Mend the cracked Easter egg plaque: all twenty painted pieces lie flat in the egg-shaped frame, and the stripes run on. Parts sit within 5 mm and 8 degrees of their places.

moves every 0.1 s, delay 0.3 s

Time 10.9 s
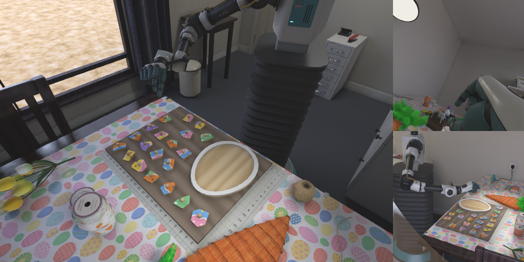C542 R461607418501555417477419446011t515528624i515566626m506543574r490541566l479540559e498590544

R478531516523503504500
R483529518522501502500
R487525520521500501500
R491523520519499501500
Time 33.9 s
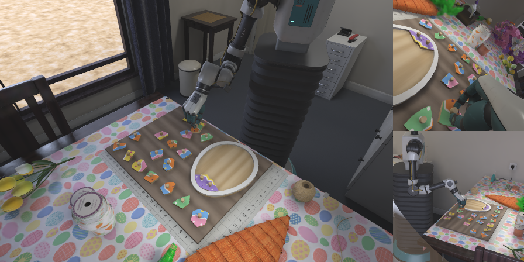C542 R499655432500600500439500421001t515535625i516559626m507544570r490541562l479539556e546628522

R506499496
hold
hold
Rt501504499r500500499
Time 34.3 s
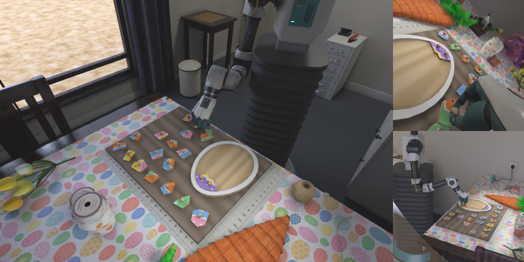C542 R508655425500600500448500415001t515535625i516559626m507544570r490541562l479539556e555630514

hold
hold
B499498504
B495493515
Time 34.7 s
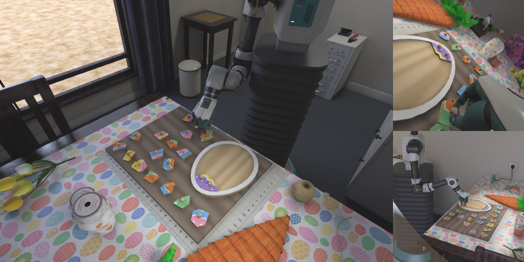C542 R508656425500600500448500414001t515535625i516559626m507544570r490541562l479539556e555630513

B490487531
B485480547
B481474559
B478469568
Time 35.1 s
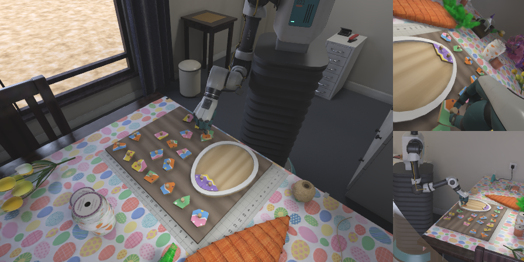C542 R509656424500600500451500413001t515535625i516559626m507544570r490541561l479539556e554630514

B476467573
B476467574
B478469570
B481472563
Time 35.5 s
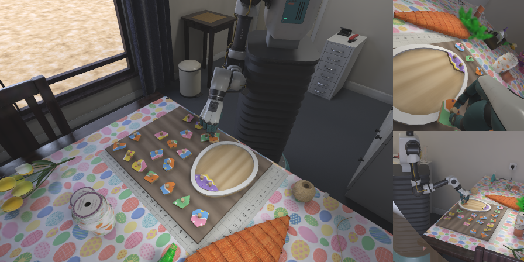C542 R517655419500600500466500406001t515535625i516559626m507544570r490541561l479539556e546630515

B484477552
B488484538
B493491521
hold
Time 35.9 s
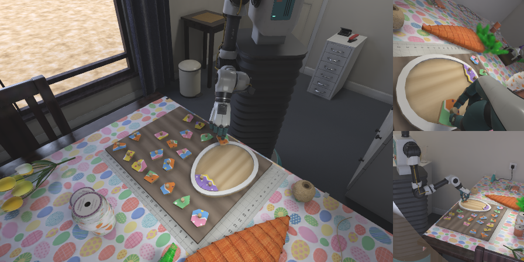C542 R525655416500600500485500401001t515535625i516559626m507544570r490541561l479539556e537630515

hold
hold
hold
hold
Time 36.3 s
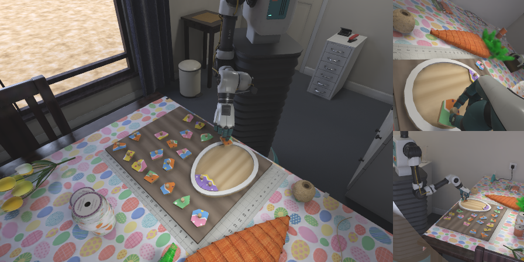C542 R528655415500600500490500400001t515535625i516559626m507544570r490541561l479539556e533630514

hold
hold
hold
hold
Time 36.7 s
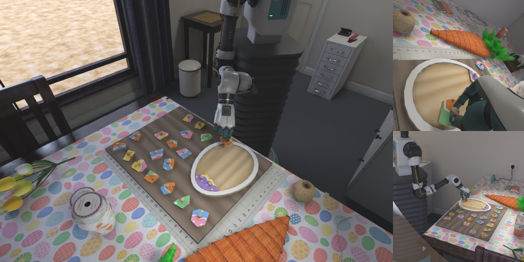C542 R528656414500600500490500400001t515535625i516559626m507544570r490541561l479539556e533630514

R501507500
R501516500
R501520500
R501516500
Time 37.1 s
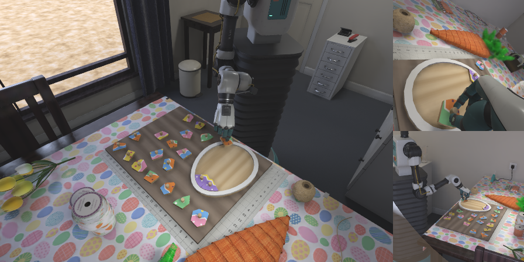C542 R528656414500600500490500400001t515535625i516559626m507544570r490541561l479539556e533630514

R501509500
hold
R501499500
hold
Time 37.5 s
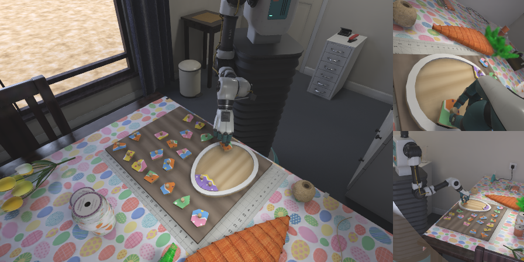C542 R528663414500600501490501400001t515535625i516559626m507544570r490541561l479539556e533630516

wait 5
R500500500500502500500
R499501499500503499500
R500503499
R500504499
R501504501
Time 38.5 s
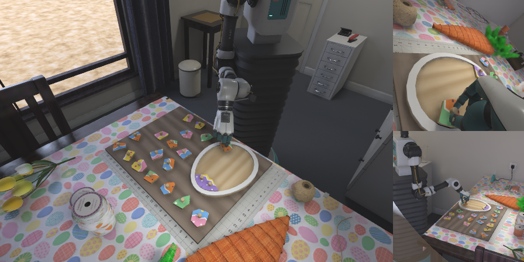C542 R528664414500600500490500401001t515535625i516559626m507544570r490541561l479539556e533630516

R500503503t501503499i500497499
R501502503t500501500i500499500
R501502502t500499500i500501500
R501501500t500497500i500503500
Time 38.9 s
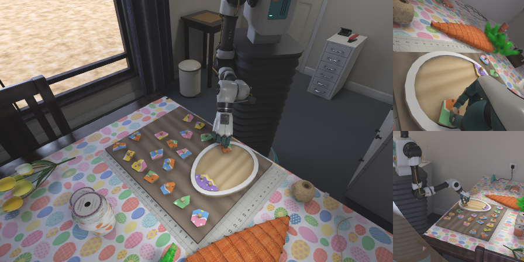C542 R528666414501600500488500401001t515535625i516559626m507544570r490541561l479539556e533630516

Rt500495500i500505500
Rt500494500i499507500m500500502r500500502l500500502
Ri499504500
Rm500499503
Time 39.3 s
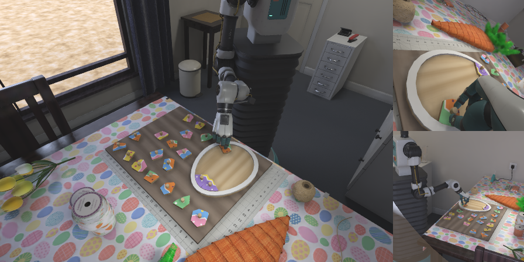C542 R528667415501600500488500401003t515534625i516560626m507544570r490541561l479539556e533630517

Rm500500502r500500502l500500502
R501494501m500500502
R501486501r500500502
R496479507500504501500r500499501
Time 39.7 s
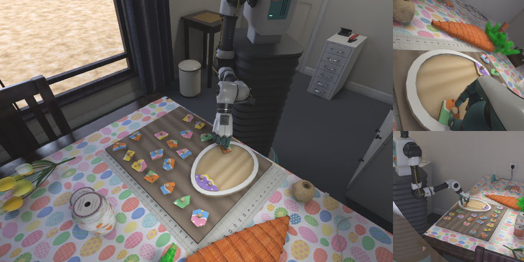C542 R528667414501600500488500401011t515528625i515566626m507543572r490541563l479539558e533630517

R489477517500511501500r500499501
R481481529500518500500
R474487538500524500500
R470494544500527500500
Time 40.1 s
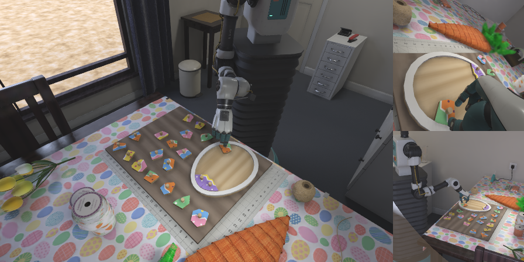C542 R527662416500600500484500401011t515528625i515566626m507543574r490540566l478539559e533630517

R469497546500528501500
R470499545501528501500
R471500543501527501500
R474504538501525500500
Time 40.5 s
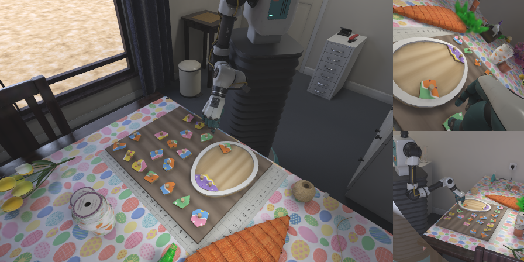C542 R516658432501600500453500412011t515528625i515566626m507543574r490540566l478539559e528630529

R479509531500520500500
R485513522500514500500
R491515513501509501500
R496511506501505501500
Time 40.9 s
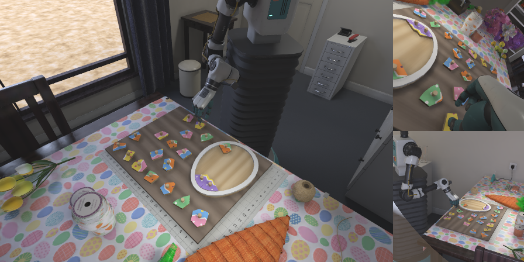C542 R505659448501600500425500434011t515528625i515566626m507543574r490540566l478539559e521626543

R500506502
hold
hold
hold
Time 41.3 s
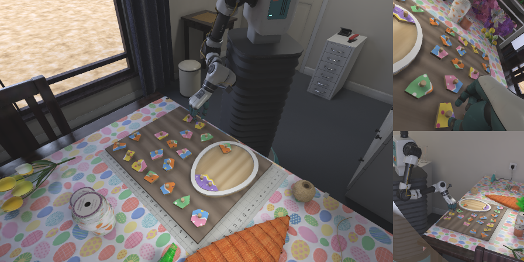C542 R501664454500600500418500443011t515528625i515566626m507543574r490540566l478539559e518624548

hold
hold
R501499498
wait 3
R502503500
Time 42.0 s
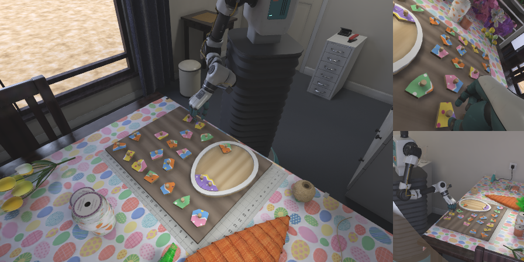C542 R501664454500600500418500443011t515528625i515566626m507543574r490540566l478539559e518624548

R502508501t500502499i500498499
R502510501t500505499i500495499m500500499r500500499l500500499
R501509500t500506500i500495500m500500501r499500500l501500500
R501507500t500504500
R501505499t500503500i501496500r500500501l500500501
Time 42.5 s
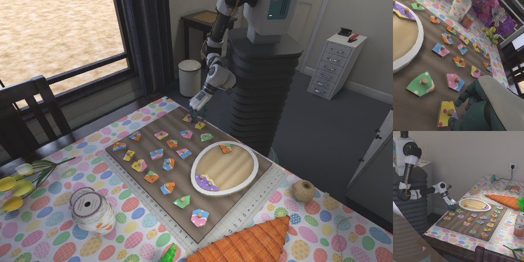C542 R502666454500600500418500443010t515529624i515565625m507543574r490540566l478539559e519624548

Rt500504500i501495500
Ri501495500
Rt500502499i500498499
Rt500503498i500497498m500500498r500501498l501500498
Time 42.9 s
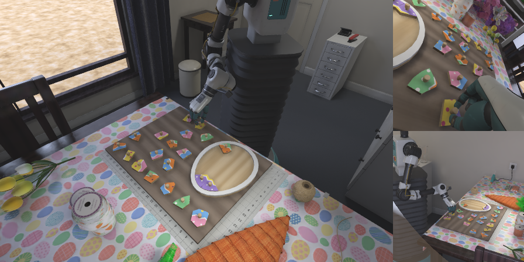C542 R502669454500600500418500443003t515534624i516560625m507543574r490540566l479539560e520624549

Rm500500497r500500497
R501494500t501505499i501495499m500500497r500500497l500500497
R501485500m500500497r500500497
R501475494500495500500
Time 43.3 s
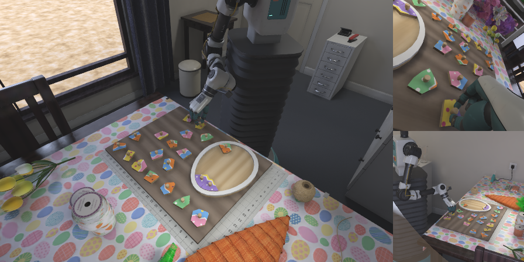C542 R502669454500600500418500443002t515535624i516559625m507544574r490540565l479539559e520624548

R501468483500488500500
R502471470500479500500
R502478460500471500500
R502488454500467500500
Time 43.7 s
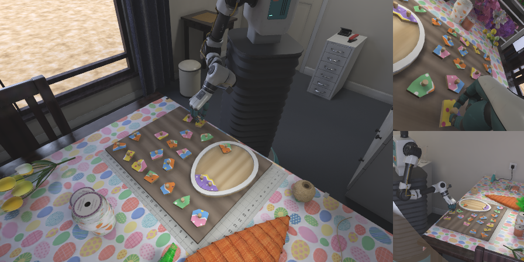C542 R502663453500600500420500440001t515535624i516558626m507544570r490540562l478539557e518624548

R502494452500465500500
R503498451500465500500
R503498451500464500500
R502499451499464499500
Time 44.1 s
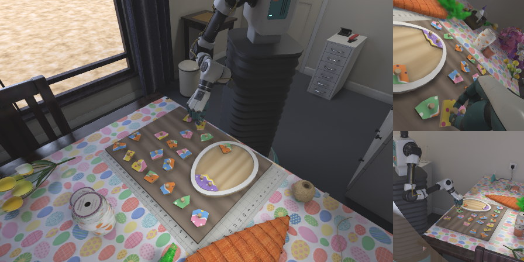C542 R502656437500600500450500414001t515535624i516558626m507544570r490540562l478539556e504621538

R502499452499464499500
R502499451499464499500
R502499452500465500500
R502500452500465500500
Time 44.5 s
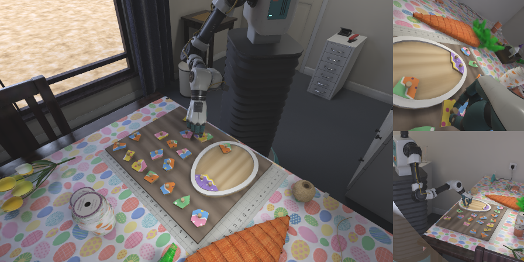C542 R502656417500600501497501400001t515535624i516558626m507544570r490540562l478539556e494617523

R502501453499466500500
R502504458499469499500
R502510465499474500500
R503514477499482500500
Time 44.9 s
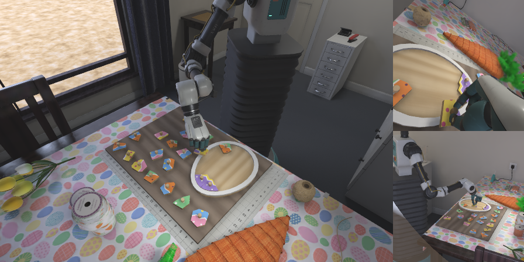C542 R502656398500600501544501410001t515535624i516558626m507544570r490540562l478539556e495615501

R502516489499490500500
R500513498499496501500
hold
hold
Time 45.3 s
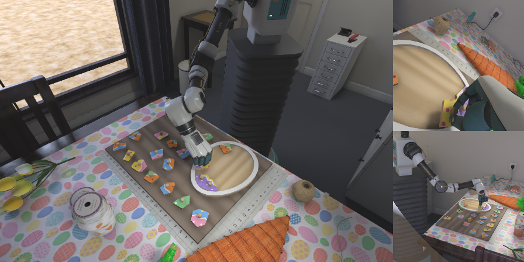C542 R502661385501600501570500429001t515535624i516558626m507544570r490540562l478539556e504609478

R501498501500500500500
hold
hold
hold
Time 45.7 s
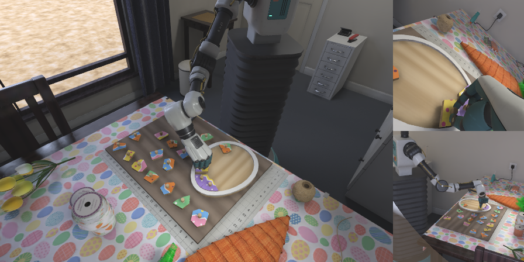C542 R502664385500600500572500430001t515535624i516558626m507544570r490540562l478539556e506608476

hold
R500497502
R500497503
R500497503
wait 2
